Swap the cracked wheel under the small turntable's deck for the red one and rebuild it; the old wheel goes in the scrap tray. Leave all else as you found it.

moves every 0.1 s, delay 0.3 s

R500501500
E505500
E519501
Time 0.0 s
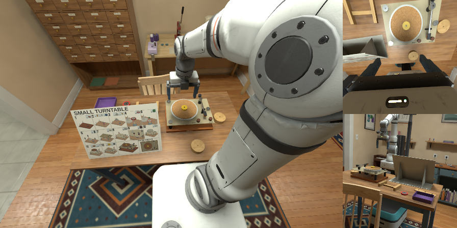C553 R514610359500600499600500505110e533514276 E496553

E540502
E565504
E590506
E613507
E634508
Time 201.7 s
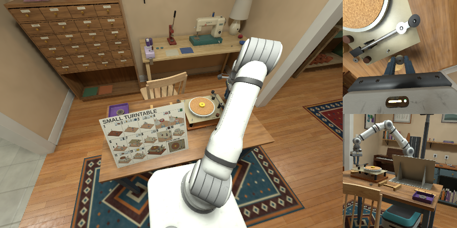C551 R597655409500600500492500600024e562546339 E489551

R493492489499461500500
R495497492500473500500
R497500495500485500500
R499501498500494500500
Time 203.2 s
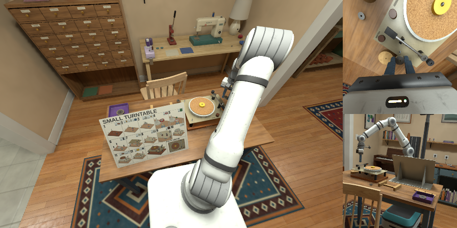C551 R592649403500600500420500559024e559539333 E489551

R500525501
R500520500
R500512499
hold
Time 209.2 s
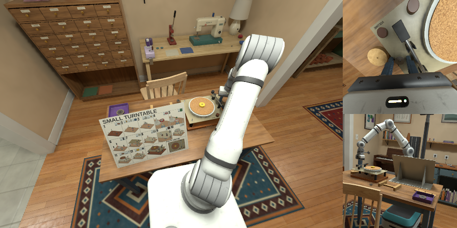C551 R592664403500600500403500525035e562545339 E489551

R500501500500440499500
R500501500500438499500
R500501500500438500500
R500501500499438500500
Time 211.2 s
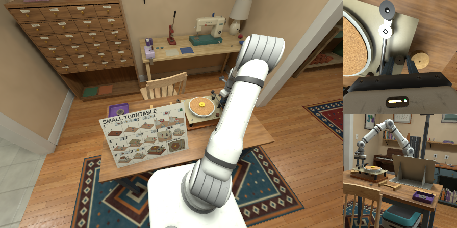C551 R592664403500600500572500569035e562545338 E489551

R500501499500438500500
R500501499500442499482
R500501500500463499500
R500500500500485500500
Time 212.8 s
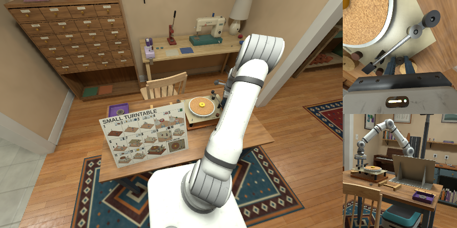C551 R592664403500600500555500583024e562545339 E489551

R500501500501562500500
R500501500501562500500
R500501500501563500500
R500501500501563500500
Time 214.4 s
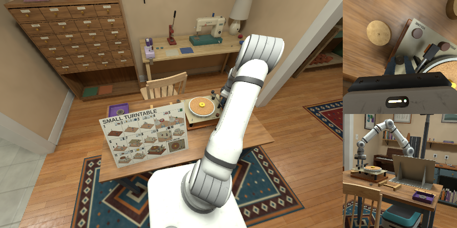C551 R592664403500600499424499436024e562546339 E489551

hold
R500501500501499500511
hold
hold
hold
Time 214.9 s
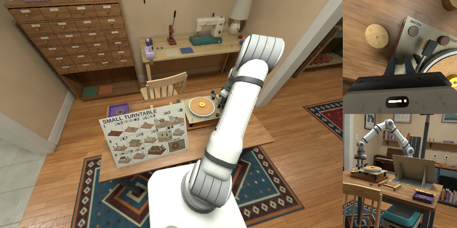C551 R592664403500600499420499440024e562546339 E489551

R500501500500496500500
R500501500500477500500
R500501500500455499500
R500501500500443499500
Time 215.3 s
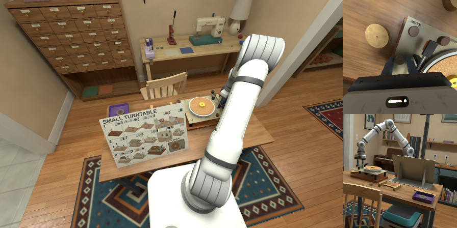C551 R592664403500600500421500439035e562545339 E489551

R500500500500441500500
R500501500500441500500
R500501500500441500500
R500501500500441500500
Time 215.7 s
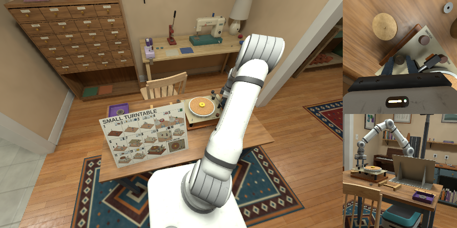C551 R592664403500600500473500404035e562545339 E489551

R500501500499441500500
R500501500499440499500
R500501500500440499500
R500501500500441500500
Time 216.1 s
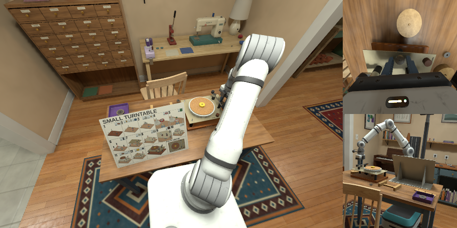C551 R592664403500600500545500411035e562545338 E489551

R500501499500441500500
R500501500500441500500
R500501500500441499500
R500501500500441499500
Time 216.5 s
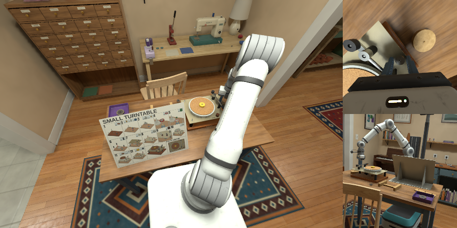C551 R592664403500600500599500487035e562545339 E489551

R500501500500441500500
R500500500499441500500
R500501500500440499500
R500501500500440499500
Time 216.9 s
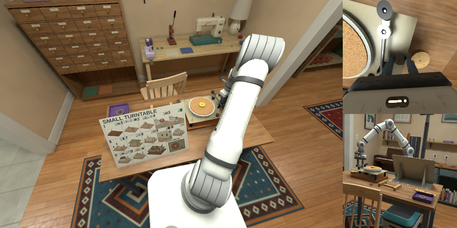C551 R592664403500600500575500566035e562545339 E489551

R500501499500441500500
R500501500500441500500
R500501500500445500482
R500501500500465499500
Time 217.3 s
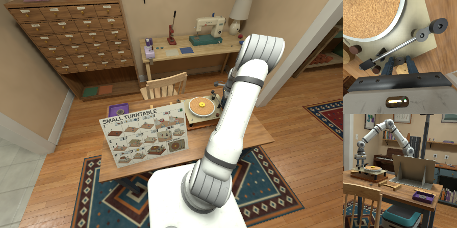C551 R592664403500600500499500600035e562545339 E489551

R500501500500486500500
hold
hold
hold
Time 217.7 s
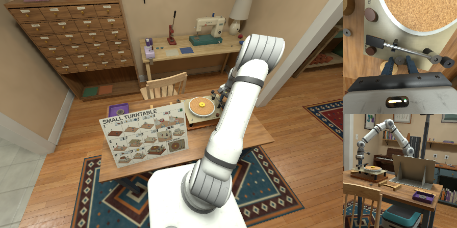C551 R592664403500600500440500580030e562545339 E489551

R500501500500504500500
R500501500500525500500
R500501500500548500490
R500501500500560500500
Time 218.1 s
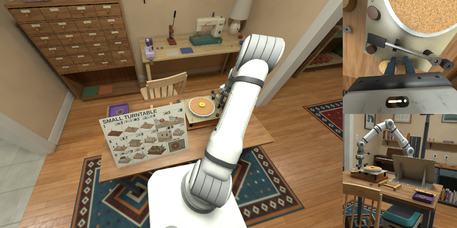C551 R592664403500600500440500580024e562545339 E489551

R500501500500562500500
R500501500501562500500
R500501500501562500500
R500501500501562500500
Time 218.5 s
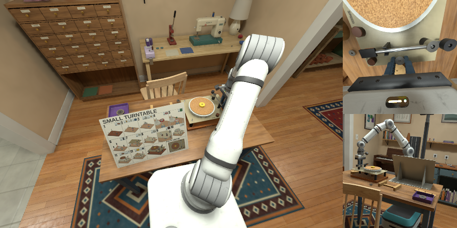C551 R592664403500600500503500600024e562545339 E489551

R500501500501562500500
R500501500501563500500
R500501500501563500500
R500501500501562500500
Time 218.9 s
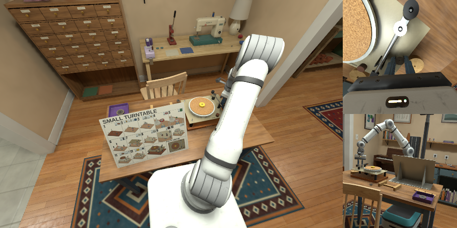C551 R592664403500600499580500560024e562545339 E489551

R500501500501562500500
R500501500501562500500
R500501500501562500500
R500501500501562500500
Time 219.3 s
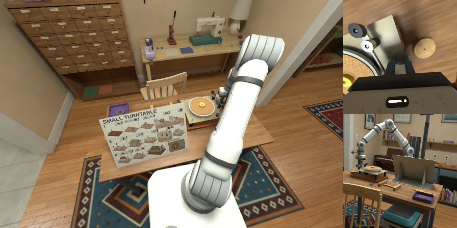C551 R592664403500600499599500485024e562546339 E489551

R500501500501563500500
R500501500501563500500
R500501500501562500500
R500501500501562500500
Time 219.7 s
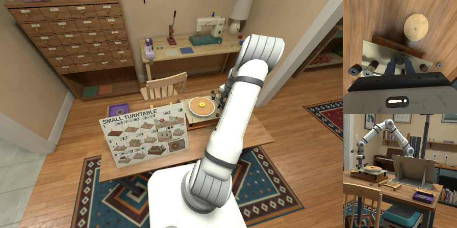C551 R592664403500600499540499409024e562546339 E489551

R500501500501562500500
R500501500501562500500
R500501500501558500500
R500501500501538500500
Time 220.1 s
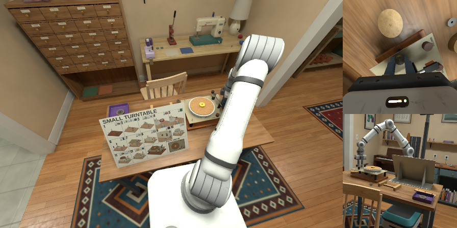C551 R592664403500600499453499412024e562546339 E489551

hold
hold
hold
R500501500501500499511
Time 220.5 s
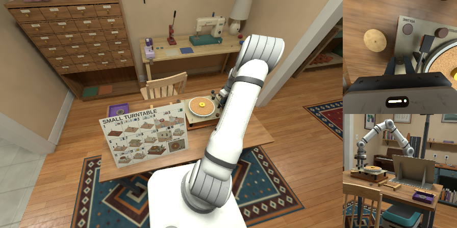C551 R592664403500600499409499458024e562546339 E489551

hold
hold
hold
R500501500500487500500
R500501500500465500500
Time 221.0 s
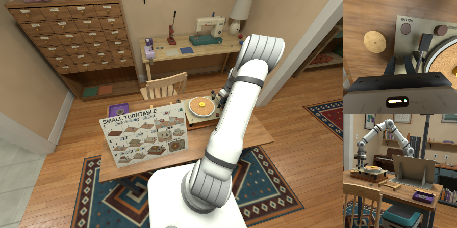C551 R592664403500600500409500460030e562545339 E489551

R500501500500448500500
R500501500500441500500
R500500500500440500500
R500501500500441499500
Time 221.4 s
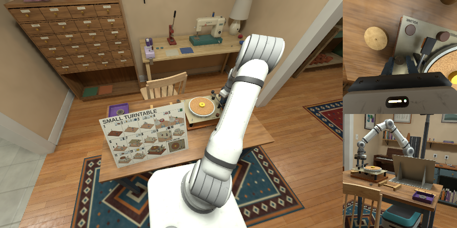C551 R592664403500600500426500433035e562545339 E489551

R500501500500441499500
R500501500499441499500
R500501500499441500500
R500501500499441500500
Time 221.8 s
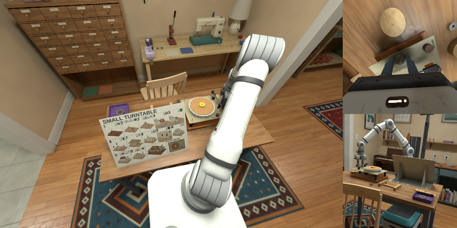C551 R592664403500600501503501400035e562545339 E489551

R500501500500441500500
R500501500500440500500
R500501499500440500500
R500501500500441499500
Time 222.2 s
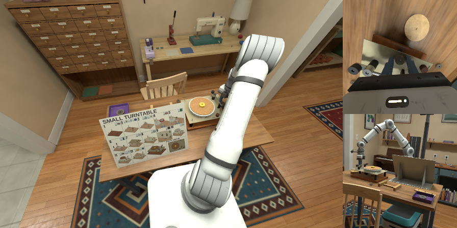C551 R592664403500600500577500436035e562545339 E489551

R500501500500441499500
R500501500500441500500
R500501500500441500500
R500501500500441499500
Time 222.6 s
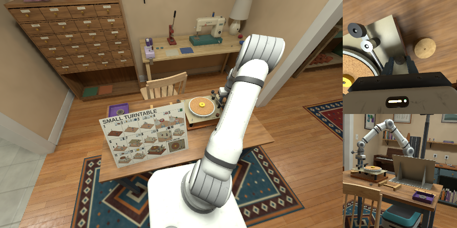C551 R592664403500600500600500506035e562545339 E489551

R500500500500441499500
R500500500500441499500
R500501500500441500500
R500501499499440500500
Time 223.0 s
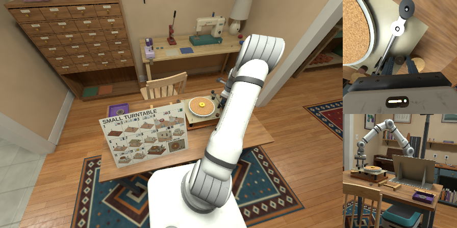C551 R592664403500600500552500585035e562545339 E489551

R500501499499453500482
R500501500500476500500
hold
hold
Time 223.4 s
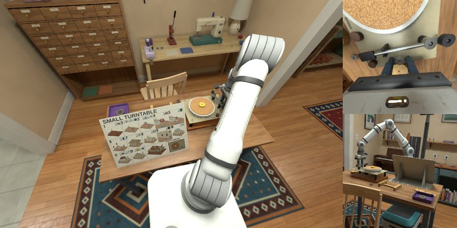C551 R592664403500600500470500596035e562545339 E489551

hold
hold
R500501500500514500500
R500501500500538500490
R500501500501555500500
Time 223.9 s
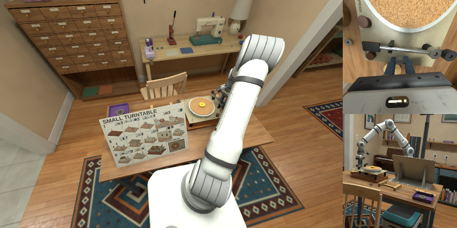C551 R592664403500600500459500591024e562545339 E489551

R500501500501561500500
R500501500500562500500
R500501500500562500500
R500501500501562500500
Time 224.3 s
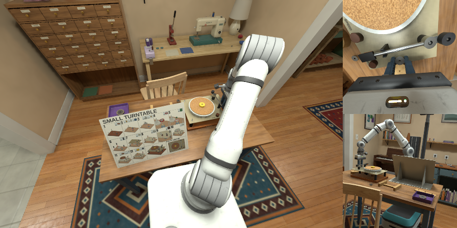C551 R592664403500600500515500599024e562545339 E489551

R500501500501562500500
R500501500501562500500
R500501500501562500500
R500501500501563500500
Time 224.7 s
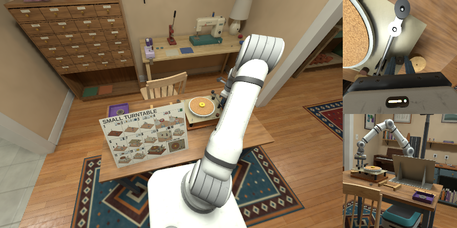C551 R592664403500600500587500550024e562545339 E489551

R500501500501563500500
R500501500501562500500
R500501500501562500500
R500501500501562501500
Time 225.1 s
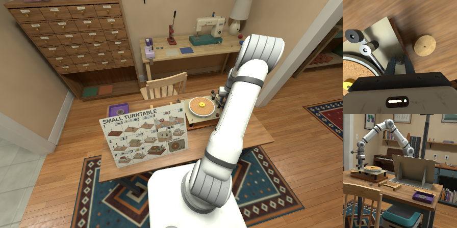C551 R592664403500600500593500463024e562546339 E489551

R500501500501562501500
R500501500501562500500
R500501500501563500500
R500501500501563500500
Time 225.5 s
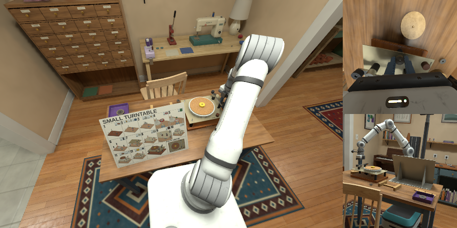C551 R592664403500600499529499404024e562546339 E489551

R500501500501562500500
R500501500501562500500
R500501500501562500500
R500501500501549500500
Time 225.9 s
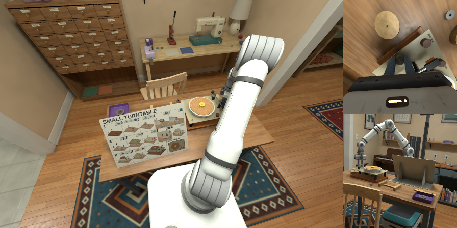C551 R592664403500600499443499418024e562546339 E489551

R500501500501525500500
hold
hold
R500501500501500499511
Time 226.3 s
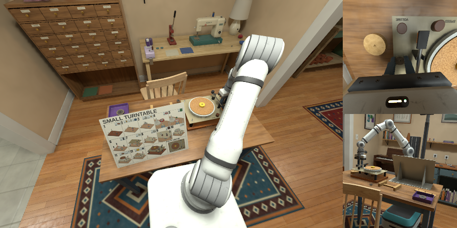C551 R592664403500600499402499480024e562546339 E489551

hold
hold
hold
R500501500500500500500
